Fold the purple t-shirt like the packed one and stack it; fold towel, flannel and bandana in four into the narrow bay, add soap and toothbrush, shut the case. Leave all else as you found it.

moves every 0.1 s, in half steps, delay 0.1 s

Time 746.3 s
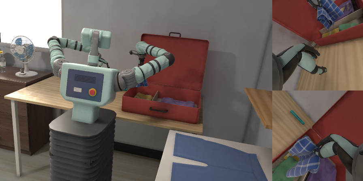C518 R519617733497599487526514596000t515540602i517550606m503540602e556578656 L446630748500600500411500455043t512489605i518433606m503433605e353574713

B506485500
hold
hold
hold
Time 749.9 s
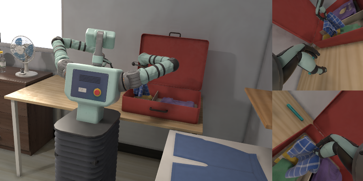C518 R523637737498600493525507596000t515540602i517550606m503540602e566587660 L451630749500600500411500455043t512489605i518433606m503433605e361574714

hold
hold
hold
hold
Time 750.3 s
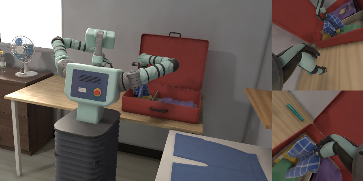C518 R523638737498600493525507596000t515540602i517550606m503540602e567588660 L451630749500600500411500455043t512489605i518433606m503433605e361574714

R501496498
hold
hold
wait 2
R495496481
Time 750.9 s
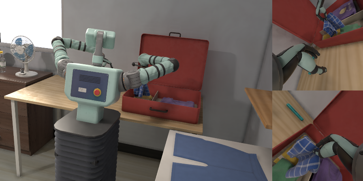C518 R524638737498600493525507596000t515540602i517550606m503540602e567588660 L451630749500600500411500455043t512489605i518433606m503433605e361574714

R491494464497500500500
R489494457494500501500
R489494457493500502500
R489494457493500502500
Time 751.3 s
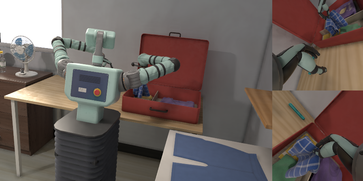C518 R522637731498600491525509596000t515540602i517550606m503540602e568587657 L451630749500600500411500455043t512489605i518433606m503433605e361574714

R489494457
R490494458496500502500
R489494457493500502500
R489494457493500502500
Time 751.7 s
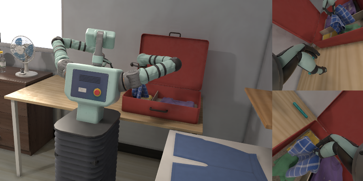C518 R520637722497599488525513596000t515540602i517550606m503540602e569585652 L451630749500600500411500455043t512489605i518433606m503433605e361574714

R489496463493500502500
R495508481
R500522500
R501528508
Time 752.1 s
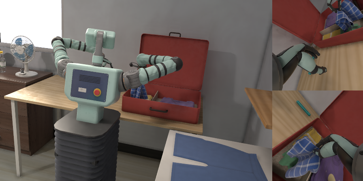C518 R518637715496599484525517595000t515540602i517550606m503540602e570584649 L451629748500600500411500455043t512489605i518433606m503433605e361574714

R501528511
R506524521
R509518530
R508516535
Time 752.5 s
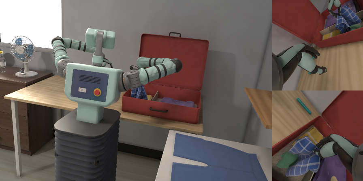C518 R519644718496598483525517595000t515540602i517550606m503540602e570587652 L451630749500600500411500455043t512489605i518433606m503433605e361574714

R509516536
R509516536
R509516536
R509516536
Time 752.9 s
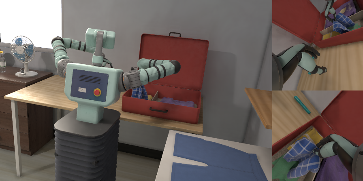C518 R521648727495598483525518595000t515540602i517550606m503540602e569591657 L451630749500600500411500455043t512489605i518433606m503433605e361574714

R509516536
R509516536
R508514535
R508516535
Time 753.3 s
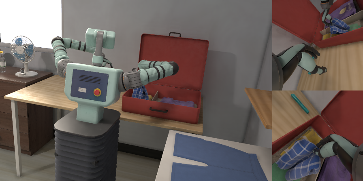C518 R524652735496598483525518595000t515540602i517550606m503540602e567594662 L451630749500600500411500455043t512489605i518433606m503433605e361574714

R510516535
R510514532
R507516529503500500500e486514523
R507518529504500498500e488510518
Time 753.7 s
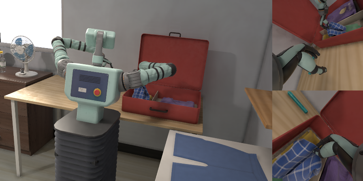C518 R526656743495598483525518595000t515540602i517550606m503540602e564598667 L451630749500600500411500455043t512489605i518433606m503433605e361574714

R507516529e486516520
R508514528503500500500
R507516526503500500500
R507516529
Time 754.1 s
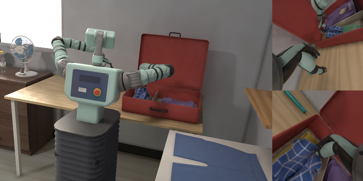C518 R528661750496599484525516595000t515540602i517550606m503540602e562601671 L451630749500600500411500455043t512489605i518433606m503433605e361574714

R507516529504500498500
R507516529
R507516529
R507518526506500499500
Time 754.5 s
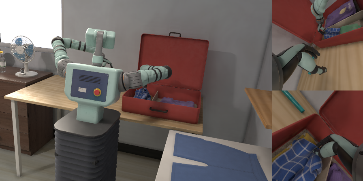C518 R529665757496599486525515596000t515540602i517550606m503540602e558605675 L451630749500600500411500455043t512489605i518433606m503433605e361574714

R507520526507500498500
R508522528507500498500
R507522526507500498500
R507522526507500498500
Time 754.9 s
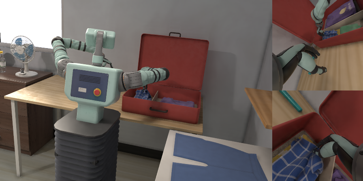C518 R531670764497599489525511596000t515540602i517550606m503540602e555609678 L451630749500600500411500455043t512489605i518433606m503433605e361574714

R507520526507500498500
R504510514
hold
R500498497503500500500
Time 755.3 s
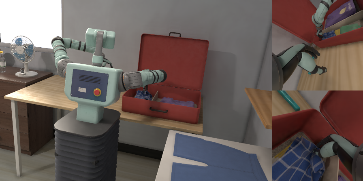C518 R533675770498600493525508597000t515540602i517550606m503540602e552613681 L451630749500600500411500455043t512489605i518433606m503433605e361574714

hold
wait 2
Rt500514493i499483493m501499500
Rt499501499i500491497m501504502
Rt498492502i501497499m500508503
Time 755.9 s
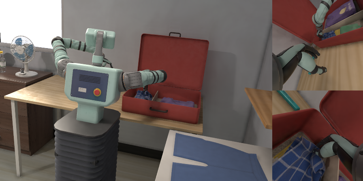C518 R533675770498600494525507597000t515540602i517550606m503540602e552614681 L451630749500600500411500455043t512489605i518433606m503433605e361574714

Rt497491502i502498499
Rt496490502i501497499m500509503
R498496499t497492501i500501500m500506501
Rt499496500i500502500m500503500
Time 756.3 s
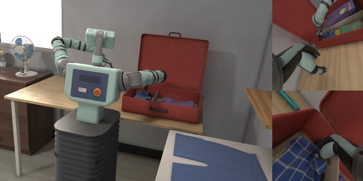C518 R533675770498600494525507597004t513532604i518548605m503548605e552614681 L451630749500600500411500455043t512489605i518433606m503433605e361574714

Rt500498500i500503500m500502500
Rt501498500i500504500m500502500
R501496498m500502500
hold
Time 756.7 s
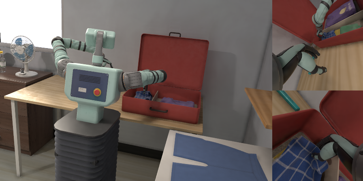C518 R532675770498600494525507597011t512527604i518551605m503552605e552614681 L451630749500600500411500455043t512489605i518433606m503433605e361574714

Rt500497500i500503500m500502500
Rt500497500i500503500m500503500
hold
hold
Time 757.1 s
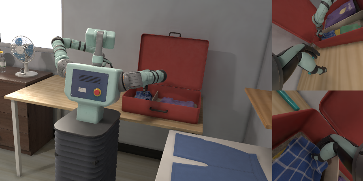C518 R533675770498600494525507597017t513524604i518554605m503554605e552614681 L451630749500600500411500455043t512489605i518433606m503433605e361574714

Rt500497500i500502500m500503500
R498496499i500503500
Ri500502500
hold
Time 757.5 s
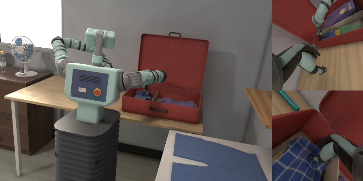C518 R533675770498600494525507597023t513521604i518557605m503557605e552614681 L451630749500600500411500455043t512489605i518433606m503433605e361574714

hold
hold
R500476497
R500454497
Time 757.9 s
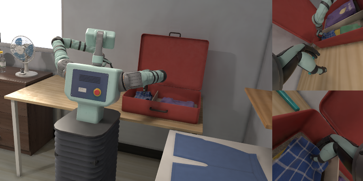C518 R533675770498600494525507597024t513521604i518558605m503558605e552614681 L451630749500600500411500455043t512489605i518433606m503433605e361574714

R500446497
R499444494t500499500i500501500m500501500
R504448483497498500500
R507452472496496499500t500498500i500502500m500501500
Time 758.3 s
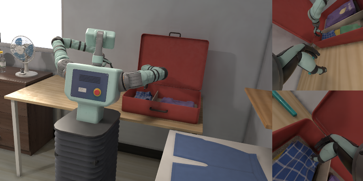C518 R533664770498600494525507597025t512521604i518558605m503558605e553609680 L451630749500600500411500455043t512489605i518433606m503433605e361574714

R510454466494496501500i500501500m500501500
R511454465496494502500t500498500i500501500m500502500e519470480
R509452464496494502500i500501500m500501500
R509452464493494502500i500502500m500502500
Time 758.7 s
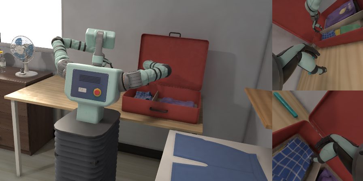C518 R535654763498600491521509597028t512519604i518560605m503560605e558602675 L451630749500600500411500455043t512489605i518433606m503433605e361574714

R511452465493494502500m500501500
R508458468494496501500
R504472480
hold
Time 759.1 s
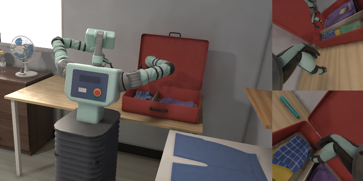C518 R537645756498599487517513598030t512518604i518561605m503561605e562596670 L451629748500600500411500455043t512489605i518433606m503433605e361575714

R501496498
hold
R498494496500498500500t500499500 L493498499500498500500t500502500i500498500m500498500
R491476482500494500500 L460496514497492497500
